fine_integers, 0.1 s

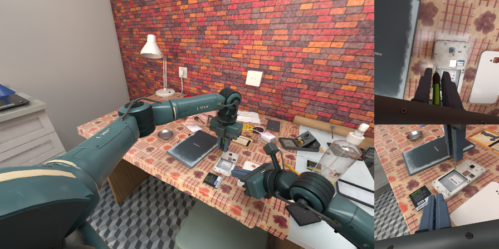R 482 123 66, 33 78 -54, 92 -39 0, 1. L 586 214 60, 1 -1 -100, -8 -100 1, 18. Base. Head 35 30. Camera 103 52 454, 71 49 -51, 57 -82 0
48218,12273,6557,-19744,-13087,-10885,147,58589,21407,5954,31266,-1303,123,1756,0,0,0,6108,5317

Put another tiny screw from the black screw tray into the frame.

48347,13529,6195,-18521,-12293,-12161,28,58602,21413,5655,30607,6710,-22,1755,-9,13,0,6105,5317
